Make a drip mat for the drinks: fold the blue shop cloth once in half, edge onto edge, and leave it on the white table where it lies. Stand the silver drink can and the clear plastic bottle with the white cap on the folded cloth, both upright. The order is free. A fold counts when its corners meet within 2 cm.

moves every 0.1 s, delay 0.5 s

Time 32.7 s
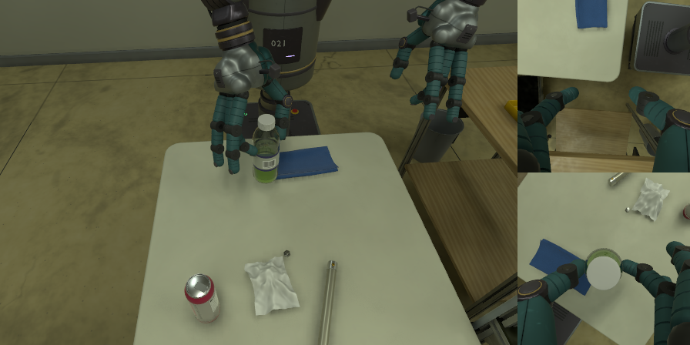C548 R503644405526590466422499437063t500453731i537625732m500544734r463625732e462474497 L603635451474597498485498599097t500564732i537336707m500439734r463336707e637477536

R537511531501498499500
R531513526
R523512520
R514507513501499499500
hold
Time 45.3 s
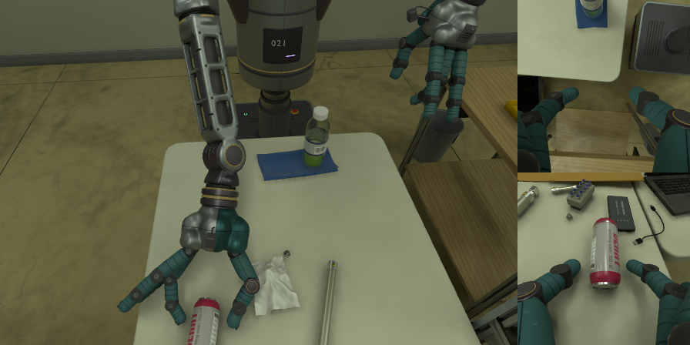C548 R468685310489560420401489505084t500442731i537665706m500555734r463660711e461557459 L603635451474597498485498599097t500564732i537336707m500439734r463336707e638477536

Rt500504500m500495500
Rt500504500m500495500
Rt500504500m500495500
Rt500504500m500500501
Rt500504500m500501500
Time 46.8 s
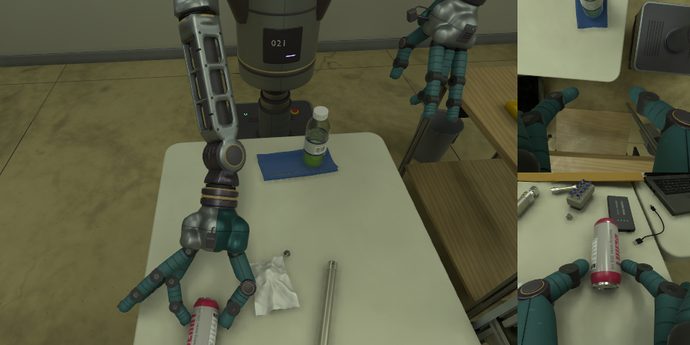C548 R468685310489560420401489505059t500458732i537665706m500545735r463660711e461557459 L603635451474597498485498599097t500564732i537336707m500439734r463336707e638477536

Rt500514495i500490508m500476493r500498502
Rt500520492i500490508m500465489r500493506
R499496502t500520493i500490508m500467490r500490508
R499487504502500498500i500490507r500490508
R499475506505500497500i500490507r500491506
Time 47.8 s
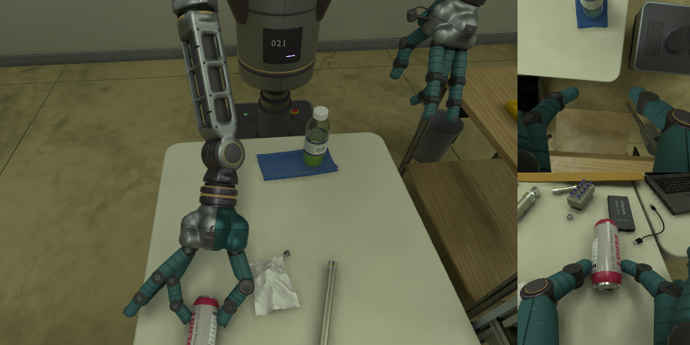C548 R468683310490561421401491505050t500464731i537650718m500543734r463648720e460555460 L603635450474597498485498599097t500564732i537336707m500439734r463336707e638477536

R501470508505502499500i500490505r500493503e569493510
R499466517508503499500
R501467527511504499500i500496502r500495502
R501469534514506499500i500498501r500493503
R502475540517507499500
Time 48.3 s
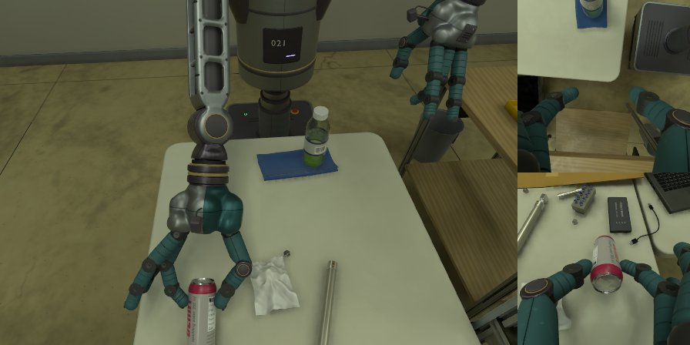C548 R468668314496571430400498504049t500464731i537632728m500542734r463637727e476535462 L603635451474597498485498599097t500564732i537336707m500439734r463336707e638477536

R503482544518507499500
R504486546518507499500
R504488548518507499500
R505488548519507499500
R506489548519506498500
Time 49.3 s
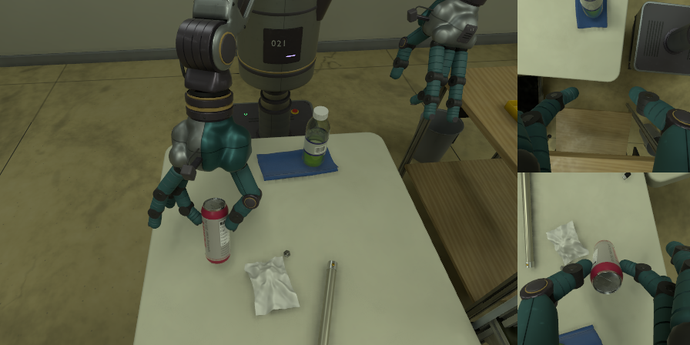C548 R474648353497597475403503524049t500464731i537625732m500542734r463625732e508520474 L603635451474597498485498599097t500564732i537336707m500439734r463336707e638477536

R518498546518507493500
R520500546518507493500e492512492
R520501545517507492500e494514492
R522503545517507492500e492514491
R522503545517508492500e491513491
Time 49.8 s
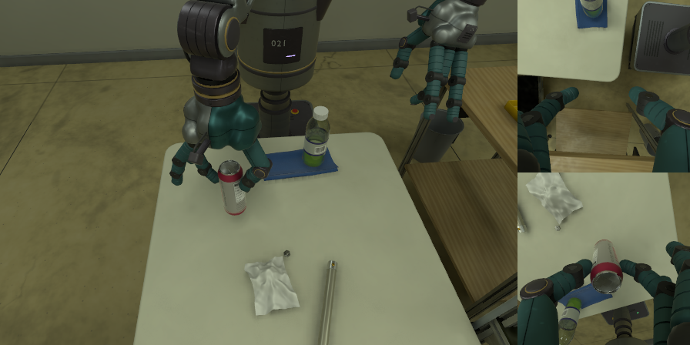C548 R481647375503600502407503536049t500464731i537625732m500542734r463625732e509519474 L603635451474597498485498599097t500564732i537336707m500439734r463336707e637477536

R522503544517508492500
R522504543516507492500
R522506542515505492500
R522508538512504494500
R521511532509502495500
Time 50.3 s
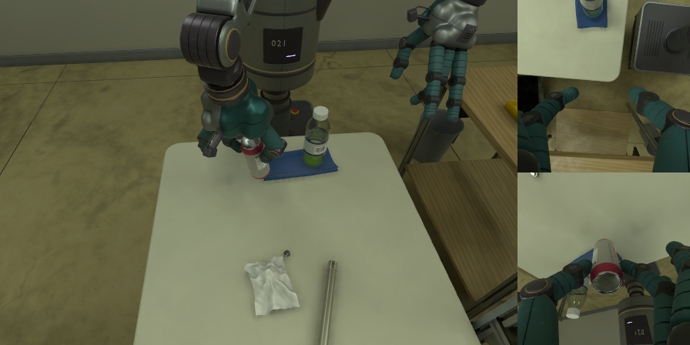C548 R495648402520593530414502551049t500464731i537625732m500542734r463625732e508520474 L603635451474597498485498599097t500564732i537336707m500439734r463336707e638477536

R518511526506500497500
R514509520504500498500
R507504512e505510498
hold
hold
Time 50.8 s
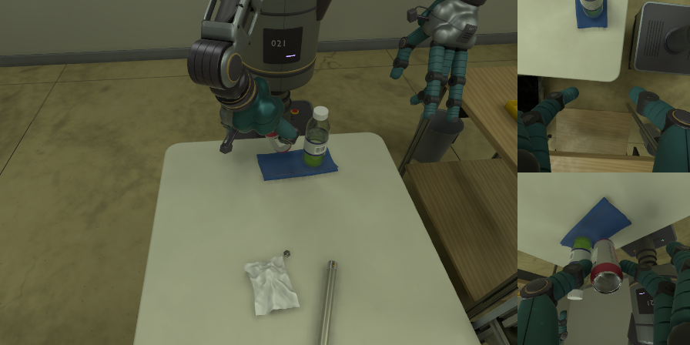C548 R508653422534583545420500559049t500464731i537625732m500542734r463625732e509521473 L603635451474597498485498599097t500564732i537336707m500439734r463336707e638477536

R499498501501499499500
R499498501
hold
R499497501
R500497501497501502500
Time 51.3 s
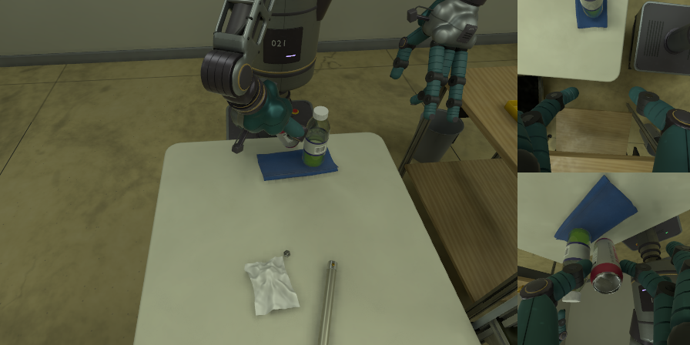C548 R512656427535581548420500560049t500464731i537625732m500542734r463625732e511523474 L603635451474597498485498599097t500564732i537336707m500439734r463336707e637477536

R500497501494501504500
R500495502491500506500
R500494502489499508500
R501495502488499510500
R501495502487500510500
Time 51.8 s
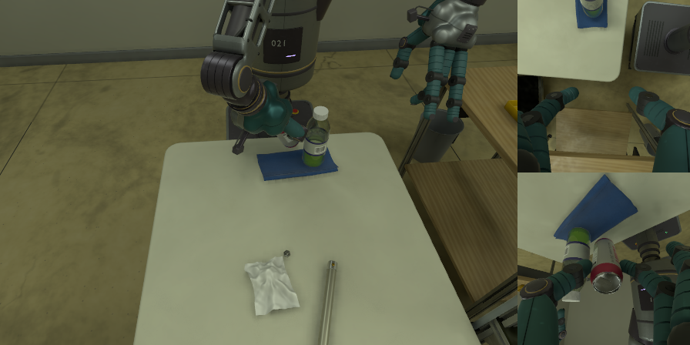C548 R513656427535580548419500559049t500464731i537625732m500542734r463625732e511523473 L603635451474597498485498599097t500564732i537336707m500439734r463336707e637477536

R501495502487500510500
R500495502488500510500
R501495502488499511500
R501496502488499510500e535496533
R501496502490500508500e530500528
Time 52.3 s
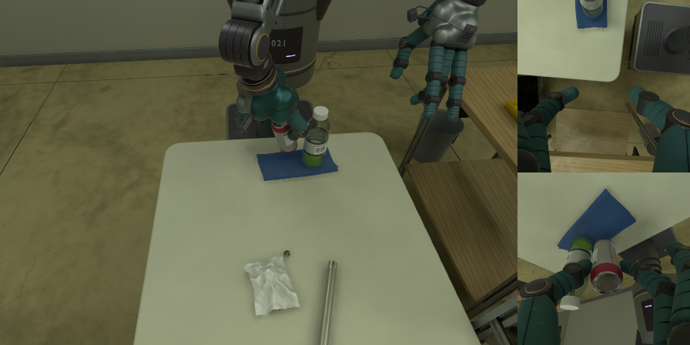C548 R513656427523593529420501560049t500464731i537625732m500542734r463625732e525509487 L603635451474597498485498599097t500564732i537336707m500439734r463336707e638477536

R500497502493500507500e522502520
R499497501
R499497501499500502500
R498498500
hold
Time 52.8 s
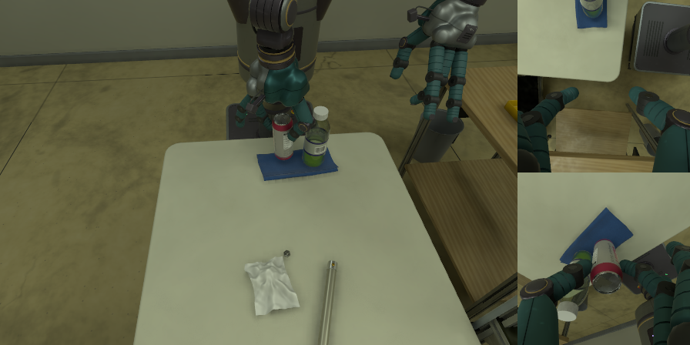C548 R513655426509599510419501559049t500464731i537625732m500542734r463625732e538503500 L603635451474597498485498599097t500564732i537336707m500439734r463336707e638477536

R499497501
hold
hold
R498497502
hold
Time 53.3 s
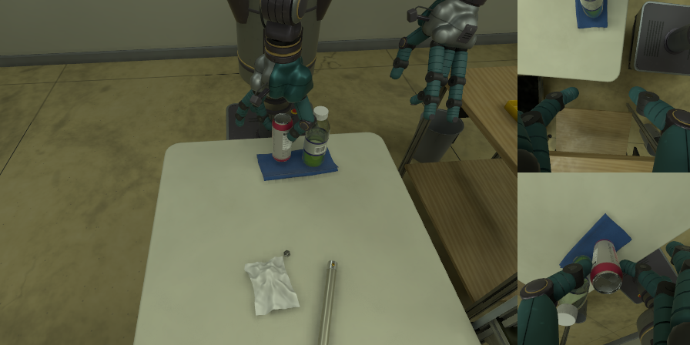C548 R513655426503600505420500559049t500464731i537625732m500542734r463625732e544502506 L603635451474597498485498599097t500564732i537336707m500439734r463336707e637477536

R498497501
hold
hold
R499504501
R499511501
R499516501
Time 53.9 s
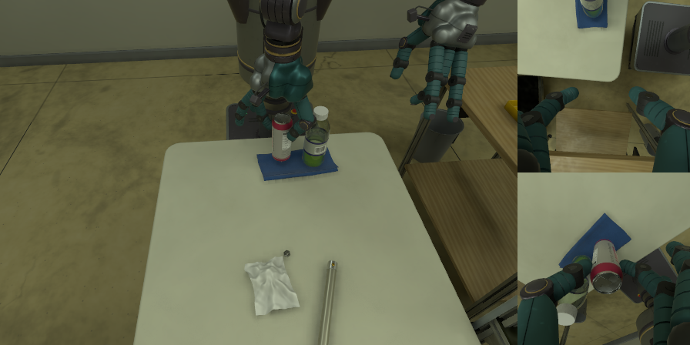C548 R513655427504600505420500559049t500464731i537625732m500542734r463625732e544502506 L603635451474597498485498599097t500564732i537336707m500439734r463336707e637477536

R499513500
R499506501
hold
hold
R499497501
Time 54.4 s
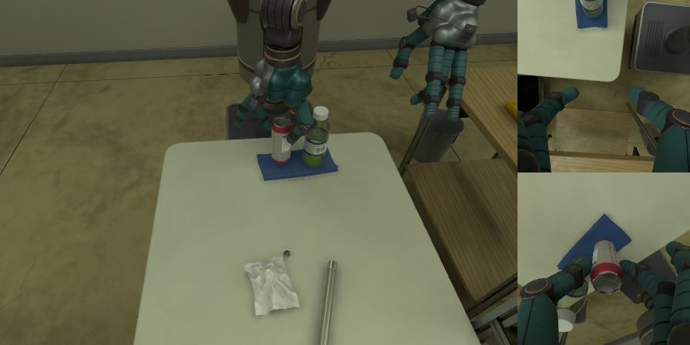C548 R513659427503600505420500559049t500464731i537625732m500542734r463625732e544504505 L603635451474597498485498599097t500564732i537336707m500439734r463336707e637477536

hold
hold
R499498501
hold
R499498501
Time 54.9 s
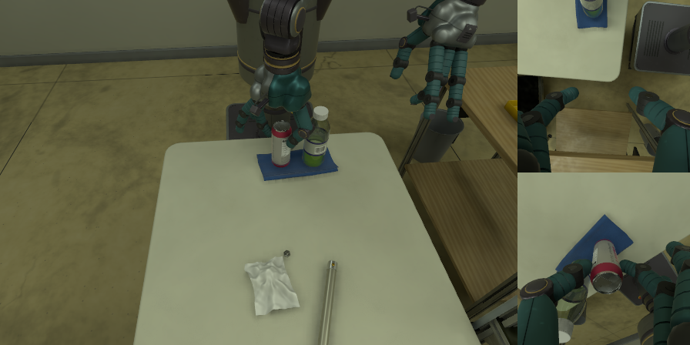C548 R513662427504600505420500559049t500464731i537625732m500542734r463625732e544506503 L603635451474597498485498599097t500564732i537336707m500439734r463336707e637477536

hold
hold
R499499501
R499500501
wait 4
R499499500
R499500500
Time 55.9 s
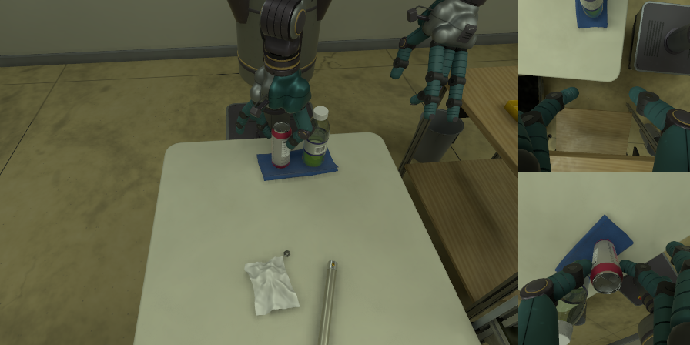C548 R513663427503600505420500559049t500464731i537625732m500542734r463625732e544506503 L603635451474597498485498599097t500564732i537336707m500439734r463336707e637477536

hold
hold
R498500502
R498501502
R499501501
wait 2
R499502502t500514496m500476493r500499500
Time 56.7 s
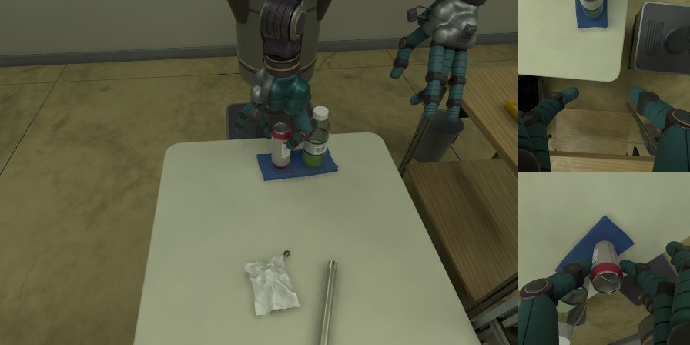C548 R513664426504600505420500559049t500464731i537625732m500542734r463625732e544507503 L603635451474597498485498599097t500564732i537336707m500439734r463336707e637477536

Rt500505499m500492498
Rt500499500m500501500r500501500
Rt500499500r500501500
Rt500498500m500502500
Rt500498500m500502500
R499498501t500492500i500507497m500506500r500507497
Rt500482500i500521488m500511500r500522488
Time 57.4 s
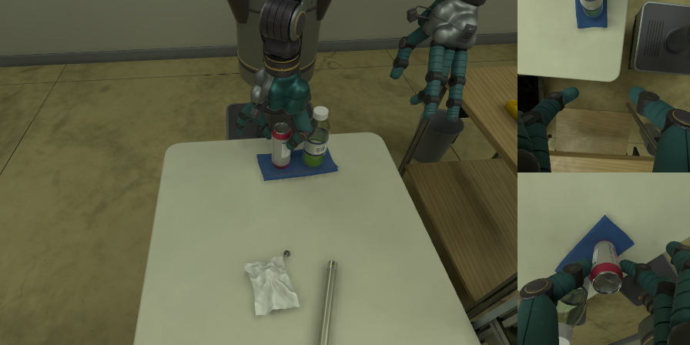C548 R513664426504600505420500559050t500464731i537625732m500542734r463624732e544507502 L603635451474597498485498599097t500564732i537336707m500439734r463336707e637477536

Rt500477500i500526485m500513501r500522487
Rt500485500i500525484m500509500r500521486
Rt500493500i500520486m500503500r500519486
Rt500499500i500513490m500499500r500515488
Ri500508493r500510492
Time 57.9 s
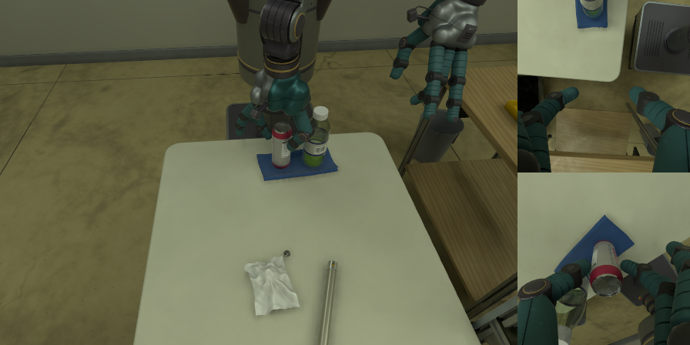C548 R513665427504600505420500559060t500458731i537628731m500547734r463629730e544507502 L603635451474597498485498599097t500564732i537336707m500439734r463336707e637477536

hold
Ri500502498
Rr500501499
R499496501i500501499
R499489501e503501503
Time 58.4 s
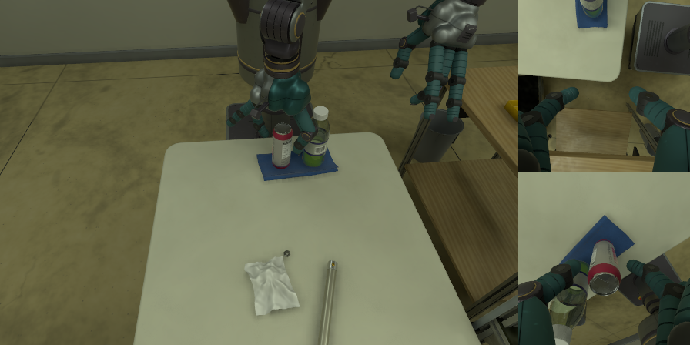C548 R513665427503600505420500559087t500441732i537660710m500557734r463659711e544507502 L603635451474597498485498599097t500564732i537336707m500439734r463336707e637477536

R499480501
R499469501
R498462501
R495457500
R490457501e496484509
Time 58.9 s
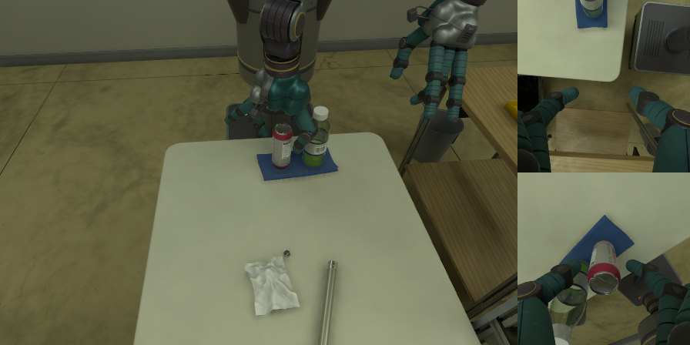C548 R513663426504600505420500559086t500441731i537664707m500556734r463664707e544506503 L603635451474597498485498599097t500564732i537336707m500439734r463336707e637477536

R482458499e493485506
R474460499e487485501
R468461498e483485498
R465462498
R466464498
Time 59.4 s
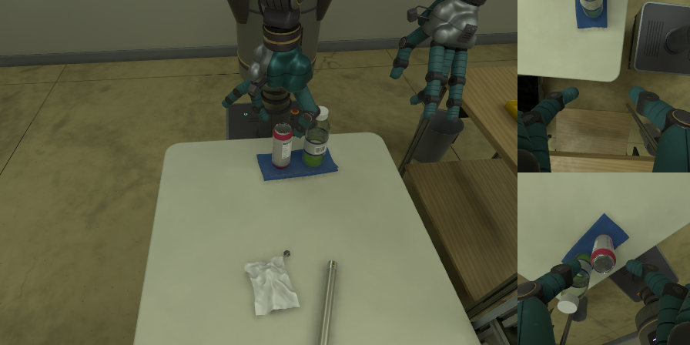C548 R512646426504600504420501559086t500441731i537664706m500556734r463664706e543498509 L603635451474597498485498599097t500564732i537336707m500439734r463336707e637477536

R468467498
R474473498
R480480499
R489489500
hold
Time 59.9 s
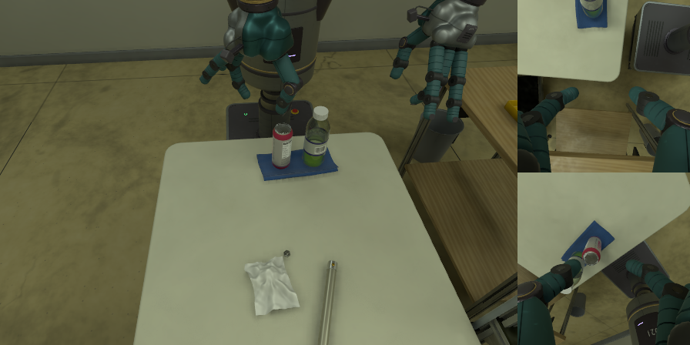C548 R496624426504600504419501559086t500441731i537664706m500556734r463664706e534485512 L603635451474597498485498599097t500564732i537336707m500439734r463336707e637477536

hold
hold
hold
hold
hold
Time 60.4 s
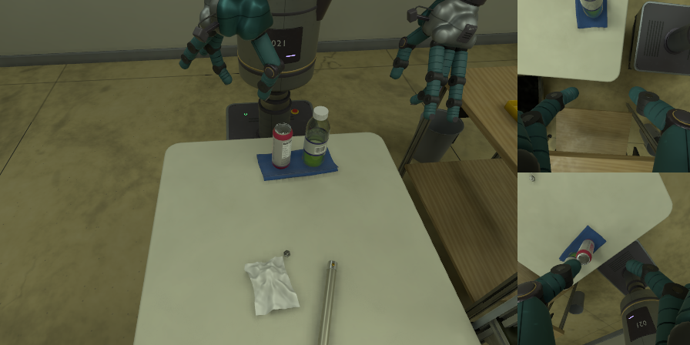C548 R488616425504600505419501559086t500441731i537664706m500556734r463664706e529481512 L603635451474597498485498599097t500564732i537336707m500439734r463336707e637477536

R499498501
hold
hold
hold
hold
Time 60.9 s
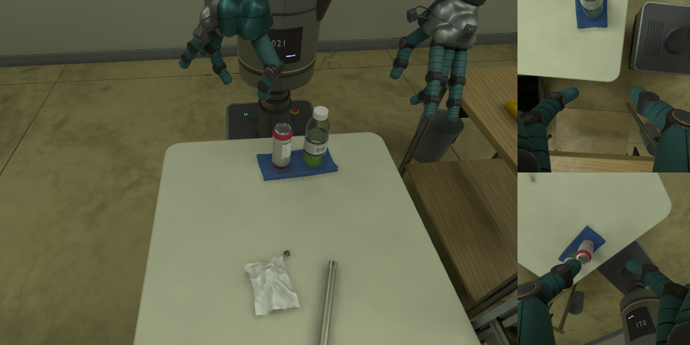C548 R488616425504600505420500559086t500441731i537664706m500556734r463664706e529482512 L603635451474597498485498599097t500564732i537336707m500439734r463336707e637477536

hold
hold
hold
hold
hold
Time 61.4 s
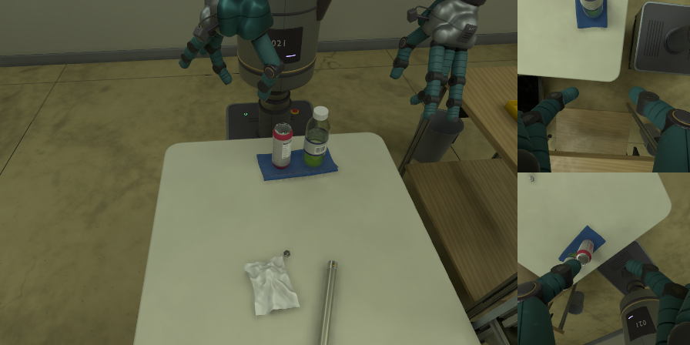C548 R488616425503600505419500559086t500441731i537664706m500556734r463664706e529482512 L603635451474597498485498599097t500564732i537336707m500439734r463336707e637477536

done
